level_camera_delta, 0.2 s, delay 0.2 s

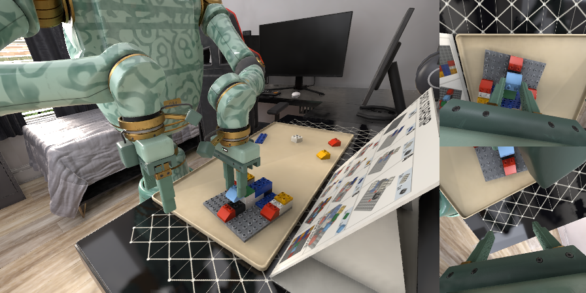R -132 236 325, -1 100 1, 60 1 -80, 80. L 15 295 408, -1 100 0, -60 0 80, 30. Base. Camera 372, -3 42 91, 100 7 0

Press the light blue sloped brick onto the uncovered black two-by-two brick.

L501518500500500500490 B500500500
